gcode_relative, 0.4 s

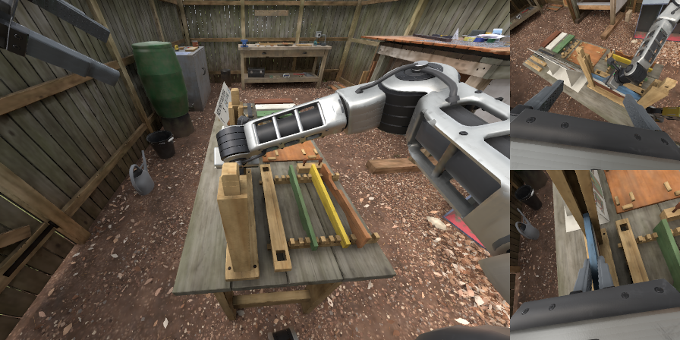R 537 -48 176, 64 -7 -77, -13 -99 -2, 12. L 460 141 484, 43 -66 -61, -90 -28 -33, 110. Base. Head -11 41. Camera 122 -17 517, 74 -15 -66, -20 -98 0

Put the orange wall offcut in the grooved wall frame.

T1 G91 G1 X-0.5 Y-0.8 Z4.2 A0.0 B0.0 C0.0 S29.8
